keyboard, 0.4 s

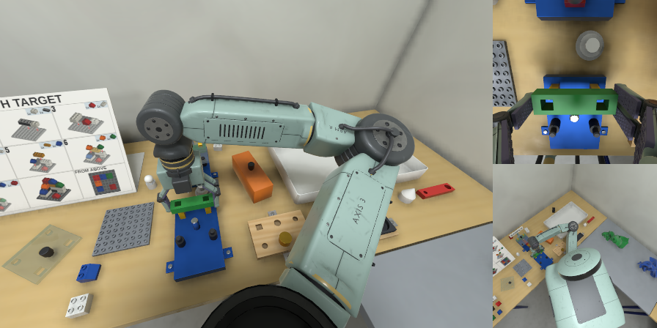R -135 417 283, 0 100 0, 97 0 23, 103. Base. Camera 485, 0 70 71, 100 0 0

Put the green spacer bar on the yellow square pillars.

> a1 f7 x10
